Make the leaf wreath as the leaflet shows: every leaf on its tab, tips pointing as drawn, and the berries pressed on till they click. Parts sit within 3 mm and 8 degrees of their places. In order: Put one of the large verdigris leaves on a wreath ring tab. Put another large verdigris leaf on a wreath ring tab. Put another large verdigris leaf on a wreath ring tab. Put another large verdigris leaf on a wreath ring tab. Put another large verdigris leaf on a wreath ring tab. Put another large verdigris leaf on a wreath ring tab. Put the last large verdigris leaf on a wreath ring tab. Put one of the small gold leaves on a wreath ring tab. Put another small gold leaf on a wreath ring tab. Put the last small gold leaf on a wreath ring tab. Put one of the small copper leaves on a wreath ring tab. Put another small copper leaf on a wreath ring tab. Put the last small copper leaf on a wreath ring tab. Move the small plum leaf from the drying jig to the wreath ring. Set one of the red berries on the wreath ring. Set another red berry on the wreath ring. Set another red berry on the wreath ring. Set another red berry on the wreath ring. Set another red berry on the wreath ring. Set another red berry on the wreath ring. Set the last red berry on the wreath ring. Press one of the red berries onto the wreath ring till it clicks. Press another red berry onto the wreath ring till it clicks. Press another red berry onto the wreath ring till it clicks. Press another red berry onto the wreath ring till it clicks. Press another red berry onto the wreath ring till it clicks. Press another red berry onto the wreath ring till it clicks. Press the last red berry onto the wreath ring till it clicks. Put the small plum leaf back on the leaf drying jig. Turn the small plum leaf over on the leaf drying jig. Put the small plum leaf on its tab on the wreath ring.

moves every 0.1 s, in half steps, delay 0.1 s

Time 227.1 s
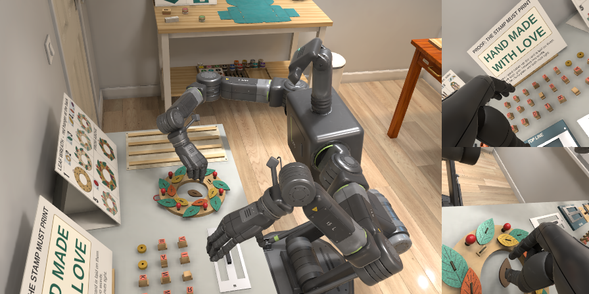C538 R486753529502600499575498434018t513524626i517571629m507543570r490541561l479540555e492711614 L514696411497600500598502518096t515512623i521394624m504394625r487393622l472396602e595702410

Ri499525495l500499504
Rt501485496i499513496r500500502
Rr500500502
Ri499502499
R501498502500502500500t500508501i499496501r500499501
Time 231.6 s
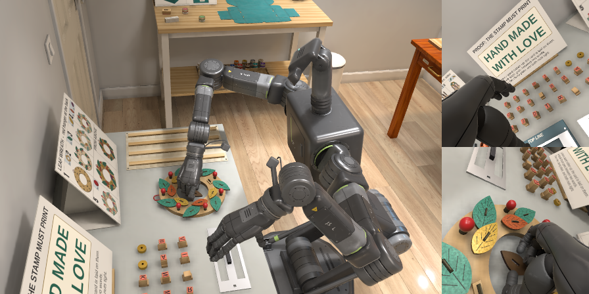C538 R483769525500600500477500403017t517524606i517570607m506543574r490540566l479539560e494704625 L514696411498600500598502518096t515512623i521394624m504394625r487393622l472396602e595702410

hold
Rt501505500i501495500
hold
Ri500495500
Rt500500499i500499499
Rt500502498i500496498m500500497r500500497l500500498
Rl501500497
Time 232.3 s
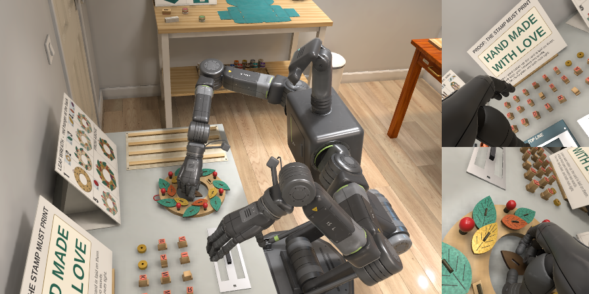C538 R483769525500600500477500403014t517526607i517567608m506543574r490540566l479539560e494704625 L514696411497600500598503518096t515512623i521394624m504394625r487393622l472396602e595702410

Rt500504499m500500497r500500497
Rm500500497r500500497l501501497
R502496501m500500497r500500497
R501490502m500500497r500500497l500500498
R501484502m500500497r500501497l500500498
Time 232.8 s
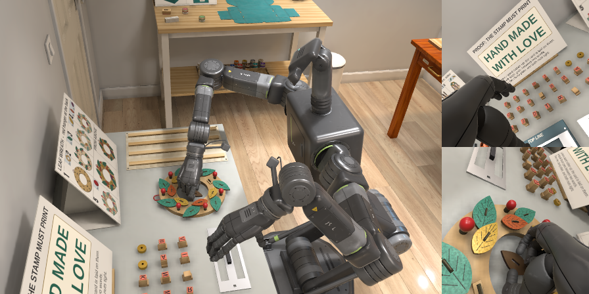C538 R483769525500600500477500403014t517526607i517567608m506543569r490540561l479540555e494704625 L514696411497600500598502518096t515512623i521394624m504394625r487393622l472396602e595702410

R501478502e502484499
R503472503m500501498l500501498e502480499
R502460501e502476501
R501452504500504500500m500501499r499501499e504476507
R498446509500514500500e508470512
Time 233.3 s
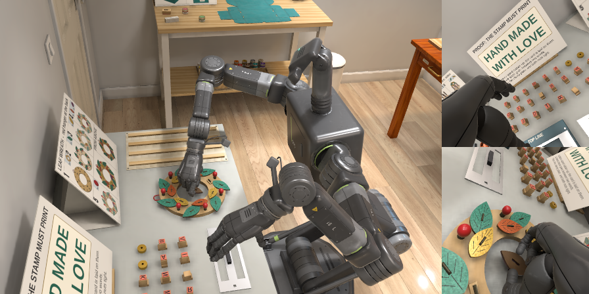C538 R483763525500600500477500403014t517526607i517567608m506544565r490541558l478541553e495700625 L514696411498600500598502518096t515512623i521394624m504394625r487393622l472396602e595702410

R495454520500528500500e511468516
R492468531500546500500e512470521
R491482542500562500500e513474523
R489492549500574500500
R488496551500580500500
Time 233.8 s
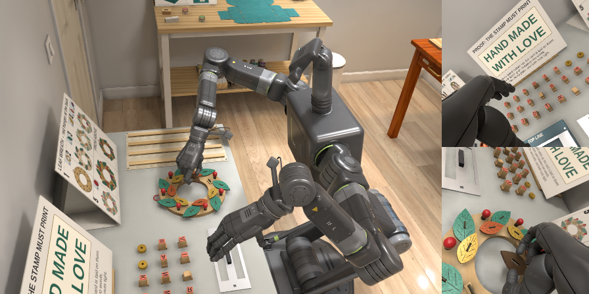C538 R482754530500600500450500413014t517526607i517567608m506545565r490542558l478541552e497693630 L514696411498600500598502518096t515512623i521394624m504394625r487393622l472396602e595702410

R486498552500584500500
R486498552500584500500e499488488
R488498551502584499500e495484476
R488498551502582499500e494486471
R488500551502584499500e491490469
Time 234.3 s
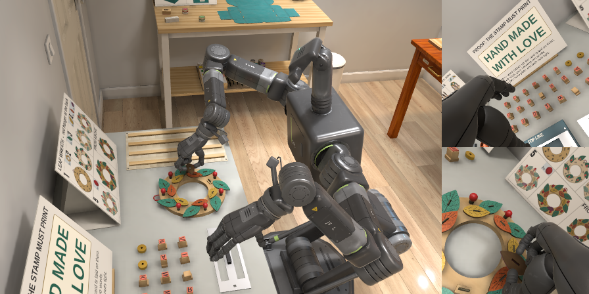C538 R478754542500600499406500465014t517526607i517567608m506545565r490542558l478541552e498691630 L514696411497600500598503518096t515512623i521394624m504394625r487393622l472396602e595702410

R488500551502584499500
R488500553502584499500
R486500554502584499500
R486500554502582499500e492500473
R488500553502584499500e498474471
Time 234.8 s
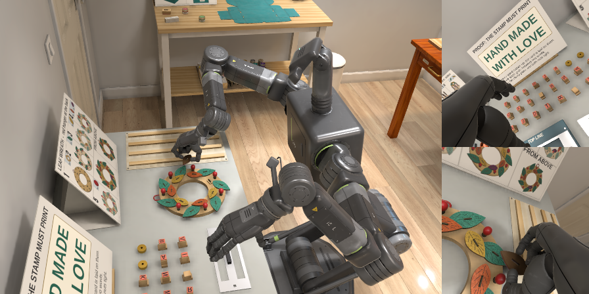C538 R474754555500600499406500534015t517526607i517567608m506545565r490542558l478541552e496690624 L514696411498600500598502518096t515512623i521394624m504394625r487393622l472396602e595702410

R488500553502584499500e505450465
R489500549500580500500e509446466 Le500498500
R489506547499574498500e506468477
R491514540499562498500
R492524529501546498500
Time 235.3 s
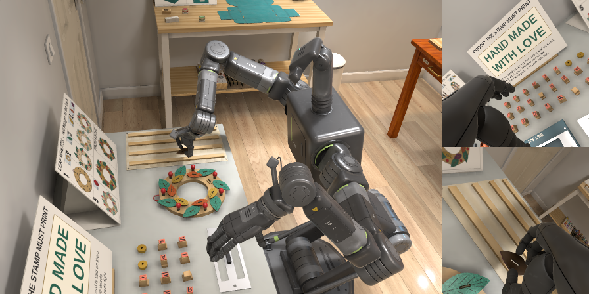C538 R471754567499600499449500586015t517526607i517567608m506545565r490542558l478541552e497682618 L514696411497600500598503518096t515512623i521394624m504394625r487393622l472396602e595702410

R497528518502528499500
R500530508
R503522503
R502512501
hold
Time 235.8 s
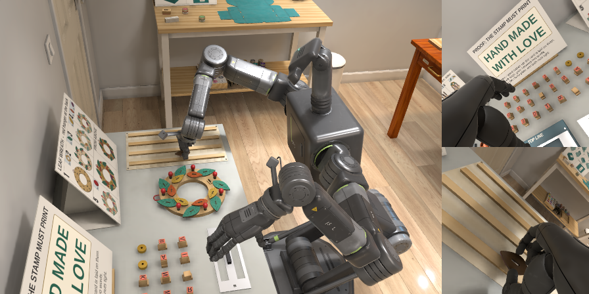C538 R470761571500600500470500595015t517526607i517567608m506545565r490542558l478541552e496686617 L514696411497600500598503518096t515512623i521394624m504394625r487393622l472396602e595702410

hold
hold
R499498502499502502500
R499502502497504505500
R501506502498504507500
R503510503498502507500
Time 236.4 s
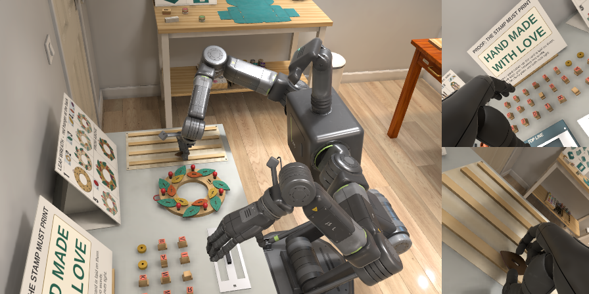C538 R469762571499600500471500596015t517526607i517567608m506545565r490542558l478541552e495686617 L514696411497600500598503518096t515512623i521394624m504394625r487393622l472396602e595702410

R503510503500500506500
R501512504500500506500
R502512501
R502510501
hold
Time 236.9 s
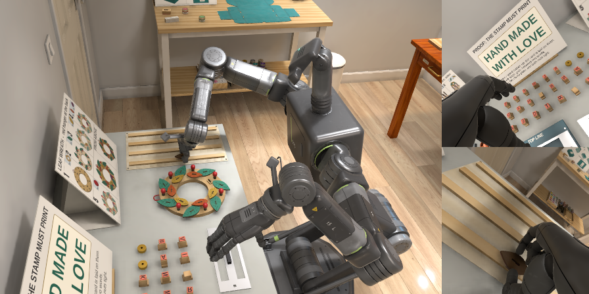C538 R469765571494600499472499596015t517526607i517567608m506545565r490542558l478541552e495688617 L514696411497600500598502518096t515512623i521394624m504394625r487393622l472396602e595702410

R501500502
hold
hold
Rt499502499i500498499
Rt499500500i500499500
Rt500499500i500501500
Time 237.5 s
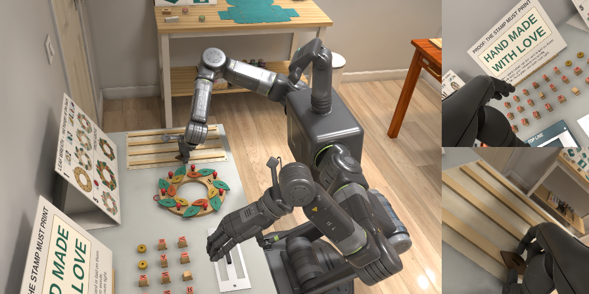C538 R469766571494600499472499596015t517526607i517567608m506545565r490542558l478541552e495688617 L514696411497600500598503518096t515512623i521394624m504394625r487393622l472396602e595702410

Rt501498500i500502500
Rt500497500i499503500
Rt500498500i500503500m500499504r500499504l500500503
Rm500499507l500499503
Rm500499507
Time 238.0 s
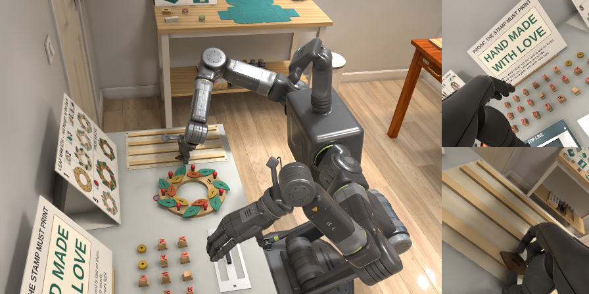C538 R469766571494600499472499596019t517523607i517570608m506544566r490541559l478541553e495688617 L514696411497600500598503518096t515512623i521394624m504394625r487393622l472396602e595702410

R501492502501500498500m500500505r500500502l500500502
R500478500505500490500r500500502l500500502
R500462500505500490500
R501446502504500493500r500500502l501500502e511454488
R501442504r500500502e518442491
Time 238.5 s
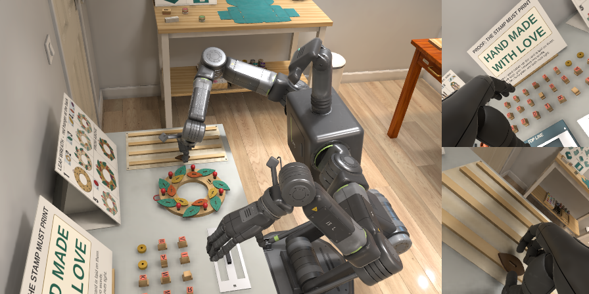C538 R469762571498600502472498596019t517523607i517571608m506544574r490541563l478540557e495687616 L514696411498600500598502518096t515512623i521394624m504394625r487393622l472396602e595702410

R501444502r500500502
R502466501l500499501
R501480502
hold
hold
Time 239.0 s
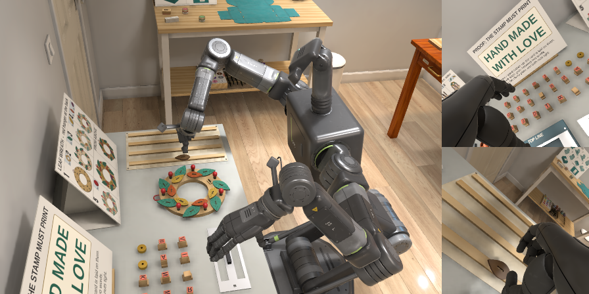C538 R469752571499600502472498596019t517523607i517571608m506544574r490541565l478539559e498678615 L514696411497600500598503518096t515512623i521394624m504394625r487393622l472396602e595702410

hold
Rt500500501i499501502l501500500
Rt501495508i498508510
Rt502482516i498521516
Rt499472515i499527513
Rt500473507i501520505
Rt498483500i501509500
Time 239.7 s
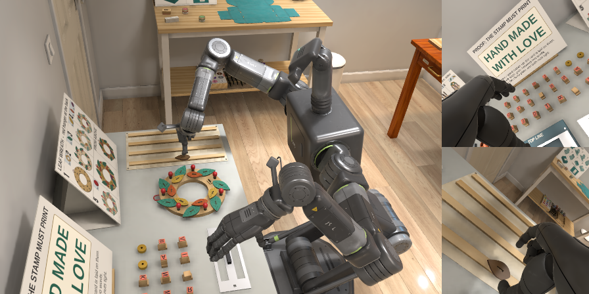C538 R469752571499600502472498596049t518505623i514594625m506544574r490541565l479539559e498678615 L514696411497600500598502518096t515512623i521394624m504394625r487393622l472396602e595702410

Rt498493499i500505499
Rt498497499
hold
hold
R499492502502500493500t500507502i500495501e502492491
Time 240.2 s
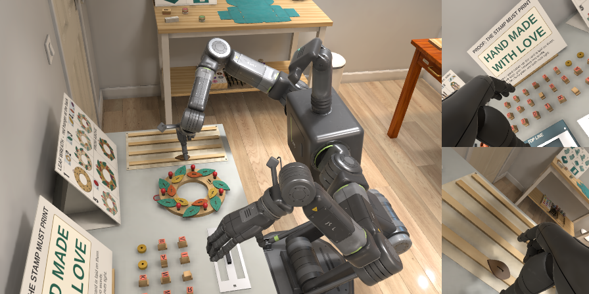C538 R469752571499600502472498596071t515487623i515604624m506544574r490541565l479539559e498678615 L514696411497600500598502518096t515512623i521394624m504394625r487393622l472396602e595702410

R499488502504498486500t500513502i500489501e504484484
R498488501505490482500t500514501i500489500e505480482
R500492500505480482500i500493499e503486482
R502496499508462483500i500492499
R502498499510446483500t500504499i500488500
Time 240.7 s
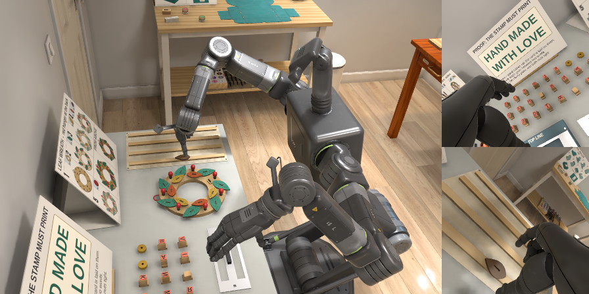C538 R469750571510599506466498594048t516503626i515590625m506544574r490541565l479539559e499675613 L514696411497600500598503518096t515512623i521394624m504394625r487393622l472396602e595702410

R504496499510430485500t500509500i500488500
R506496498513422486500t500511500i500493500e508488514
R510498499513420488500t500510500i500495500
R510500499516418489500t500504500i500499500
R510500497518418491500i500494500m500500499
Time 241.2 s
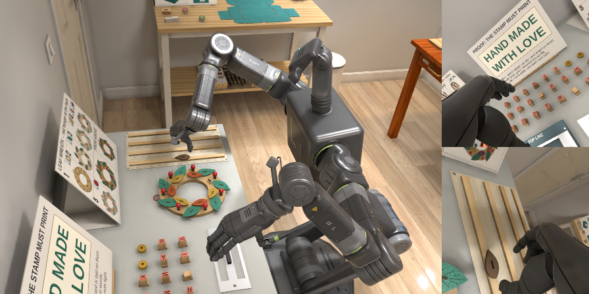C538 R470750571514596524420497560030t515514625i515576625m506544574r490541565l479539559e500673615 L514696411497600500598503518096t515512623i521394624m504394625r487393622l472396602e595702410

R510500497519418494500i500498500m500500501
R510500499520420496500t500504500m500500501
R513500501518420499500t500504499i500497499
R513498501520418503500t500508499i501492499m500500497r500500498l500500498
R513500502518418505500t500501500i500499500m500501500r500500501l500500501e523492550
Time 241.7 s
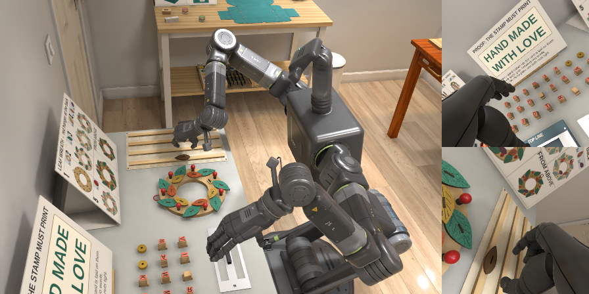C538 R472750570495590544400497494024t516518625i515572625m506543574r490541565l479539559e503671622 L514696411498600500598502518096t515512623i521394624m504394625r487393622l472396602e595702410

R513500502517418508500t499500500i499504500m500500501l500500501e524502562
R514500504515420508500e524530583
R514502506513420511500i500502500e526558599
R512502507513420515500e535576615
R513500509511418518500e552582616
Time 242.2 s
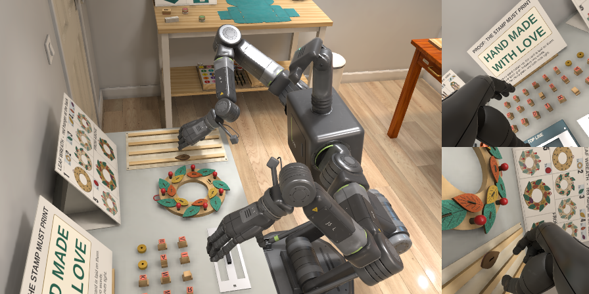C538 R473750570459582540428498431023t515521624i515573625m506543574r490541566l478539560e508676640 L514696411498600500598502518096t515512623i521394624m504394625r487393622l472396602e595702410

R513502509509418518500e568580612
R511504509507424519500e575576601 Le502500499
R509510510504432520500e571572581
R505514509502450520500e558558558
R504522507501466516500
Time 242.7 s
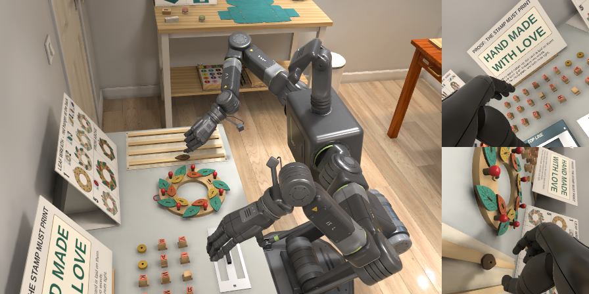C538 R475751570429570509485498401023t515520624i516573625m506543574r490541566l478539560e523694665 L514696411497600500598503518096t515512623i521394624m504394625r487393622l472396602e595702410

R501524504501484510500
R499520502499494504500
R499512502
R501504502
hold
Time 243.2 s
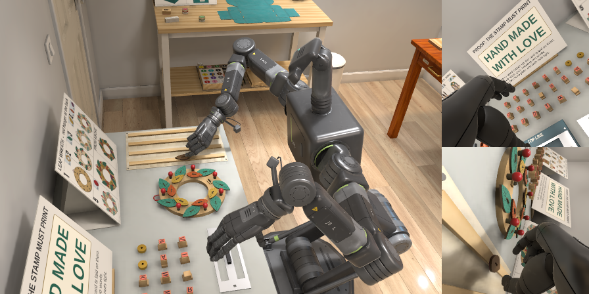C538 R475755571423564498501497400023t515520624i516573625m506543574r490541566l478539560e528701669 L514696411497600500598503518096t515512623i521394624m504394625r487393622l472396602e595702410

hold
hold
R494516500
R485532500
R484538501
R485530500
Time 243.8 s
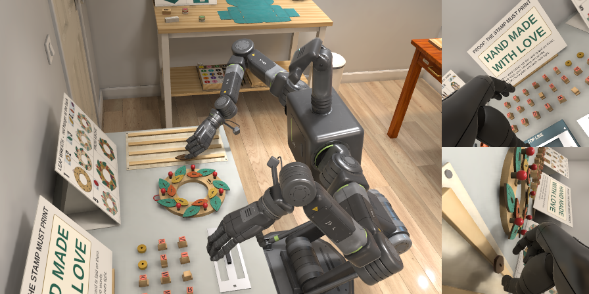C538 R474759571423564498501497400023t515520624i516573625m506543574r490541566l478539560e526702668 L515696411497600500598503518096t515512623i521394624m504394625r487393622l472396602e595702410

R492520500
R494512502
hold
hold
hold
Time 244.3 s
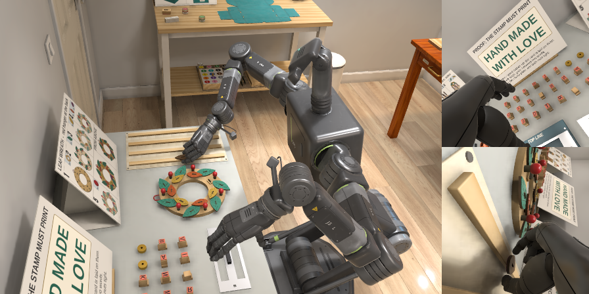C538 R471764571423564498501497400023t515520624i516573625m506543574r490541566l478539560e524705667 L514696411497600500598503518096t515512623i521394624m504394625r487393622l472396602e595702410

Rt500505500i499496500
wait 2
Rt500503500i500496500
Rt500503500i500496500
Rt500503500i500496500
Ri501497499m500500499r500500499l501500499
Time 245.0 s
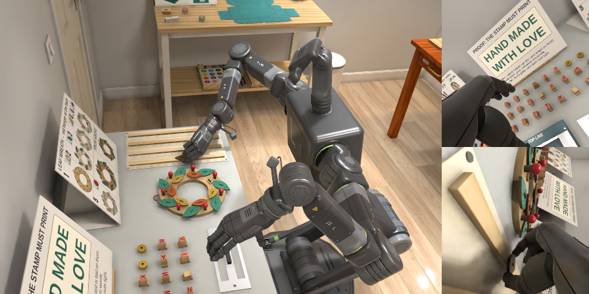C538 R471764571423564498501497400015t515526624i515569625m506543574r490541566l478539560e524705667 L514696411497600500598503518096t515512623i521394624m504394625r487393622l472396602e595702410

Rm500500497r500500497l501500498
R500492500t501504499i501496499l500500497
R500480500i500496500m500500497r500500497
R498464501501508487500l500500498
R496456499501524468500
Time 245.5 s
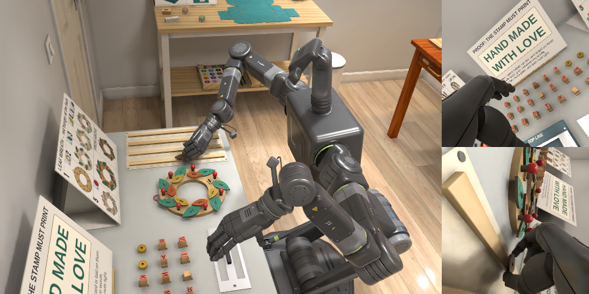C538 R471761571424564498501497400014t515526624i515568625m506543571r490541563l478539557e525704667 L514696411497600500598502518096t515512623i521394624m504394625r487393622l472396602e595702410

R493452498501536452500
R491452498497540445500
R492460500492542442500e481448470
R494476502488542443500
R495488504486542444500
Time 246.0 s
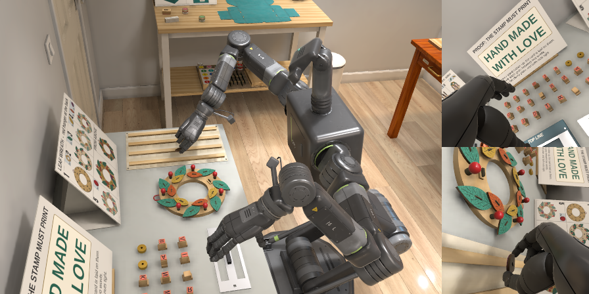C538 R470752571458590514470501405014t515526624i515568626m506543570r490540562l478539556e520690661 L514696411497600500598503518096t515512623i521394624m504394625r487393622l472396602e595702410

R493496506482542445500
R491496507479542448500
R492498509475542449500
R495498510472542452500
R495500512468542453500
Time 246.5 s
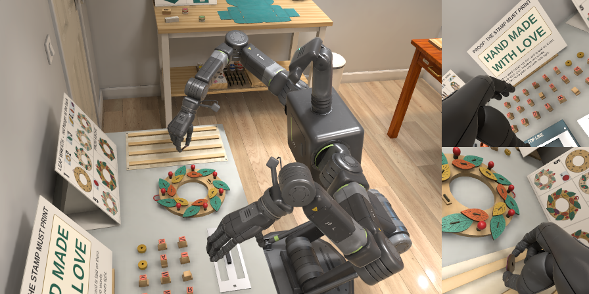C538 R470752571506600503440507420014t515526624i515568626m506543570r490540562l478539556e517689658 L514696411498600500598502518096t515512623i521394624m504394625r487393622l472396602e595702410

R495500512464540456500
R495502512461542459500e520528527
R498502513458542462500e527528530
R499502513457542465500
R499502513453542468500
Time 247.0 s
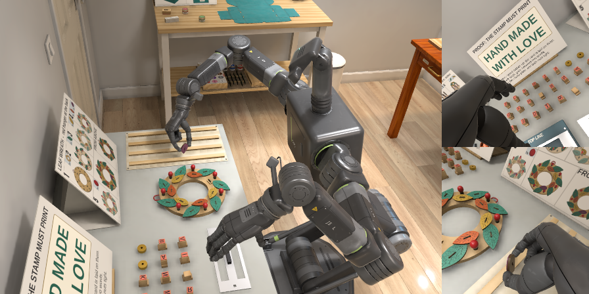C538 R470752572536587465418511443014t515526624i515568626m506543570r490540562l478539556e521695663 L514696411497600500598503518096t515512623i521394624m504394625r487393622l472396602e595702410

R501504512452542470500
R504506513451540475500
R505506511448540478500
R505514509458534483500
R502524506477518492500
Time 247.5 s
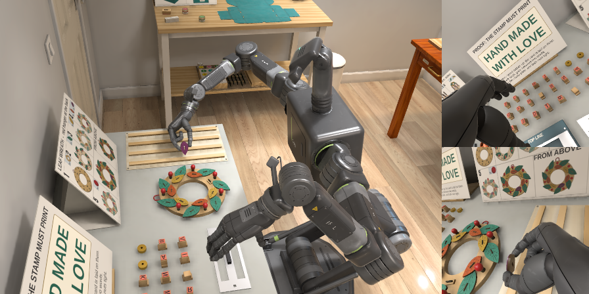C538 R470752573533554423406513469014t515526624i515568626m506543570r490540562l478539556e531706671 L514696411497600500598502518096t515512623i521394624m504394625r487393622l472396602e595702410

R501528502
R500522500
R502510499
hold
R502500501
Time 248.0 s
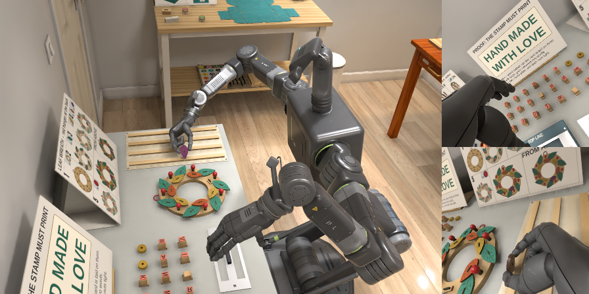C538 R470757573530549418405513473014t516526624i515568626m506543570r490540562l478539556e533710672 L514696411497600500598503518096t515512623i521394624m504394625r487393622l472396602e595702410

hold
Rt499503500m500500499r500501499
hold
hold
Rt500502499i500498499
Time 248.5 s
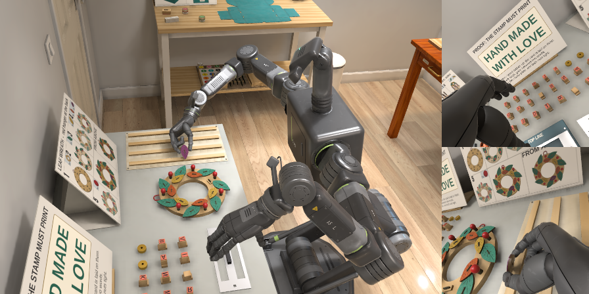C538 R470757573530549418405513473015t515526625i515568626m506543569r490541561l478539556e533710672 L514696411497600500598503518096t515512623i521394624m504394625r487393622l472396602e595702410

Rt501500500i500501500m500500501r500499500
Rt501499500
Rt501498500i500502500
Rt500498500i500502500
Rt500497500i500503500
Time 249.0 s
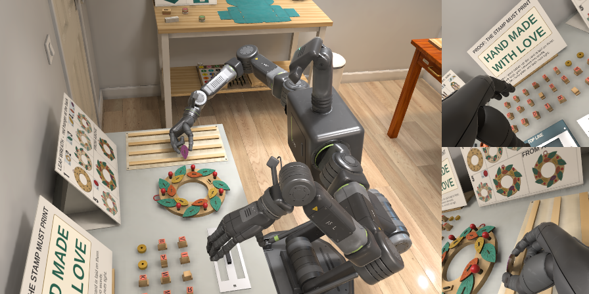C538 R470757573530549418405513473017t516524625i515570625m506543570r490540561l478539556e533710672 L514696411497600500598503518096t515512623i521394624m504394625r487393622l472396602e595702410

Rt500497500i500504500m500500502r500500502l500500502
Rt500497500
Ri500501500m500500503r500500502
Rr500500502l501500502
R500496506m500500502r500500502
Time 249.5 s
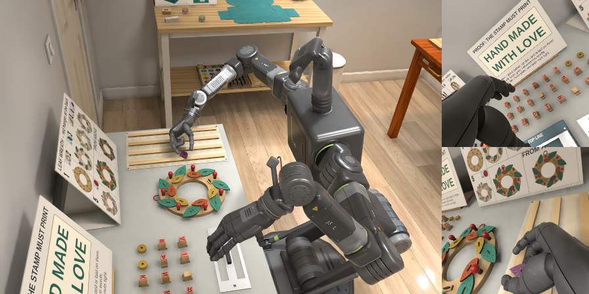C538 R470757573530549418405513473023t515521625i515574626m506543573r490540564l478539558e533710672 L514696411497600500598503518096t515512623i521394624m504394625r487393622l472396602e595702410

R498492513r500500502
R494486523
R491482527
R489478532
R488476537
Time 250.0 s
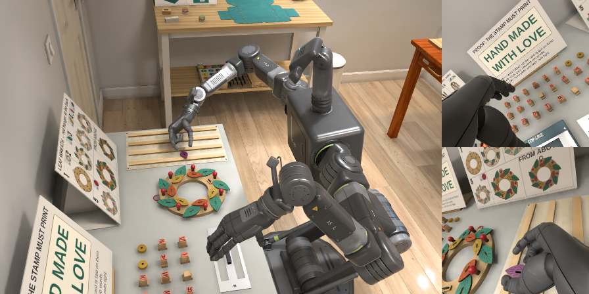C538 R469755578530549418405513473023t515520625i515574626m506543574r490540566l479539559e535710673 L514696411497600500598503518096t515512623i521394624m504394625r487393622l472396602e595702410

R485474542
R487474543
R489478534
R495488518
hold
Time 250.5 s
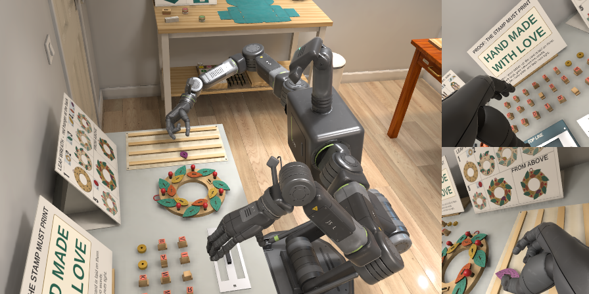C538 R466749587530549418405513473023t515520625i515574626m506543574r490540566l479539559e538709675 L514696411497600500598503518096t515512623i521394624m504394625r487393622l472396602e595702410

hold
R502498499
R502498499502502501500
R506500492520504505500e498480501
R508502485539506512500e496466499
R510498478551508517500e488462493
